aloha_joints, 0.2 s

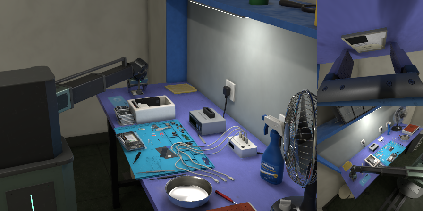R joints 58 195 195 27 -70 124, 574 -678 24, 54 -6 -84, 11 99 0, 76. Torso joints 467. Camera -1479 70 762, 86 -37 -36, -40 -92 -1
[1.004, 0.195, 0.195, 0.470, -1.221, 2.166, 0.81, 0.467]

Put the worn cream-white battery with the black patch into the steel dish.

[1.004, 0.195, 0.195, 0.470, -1.221, 2.166, 0.81, 0.465]
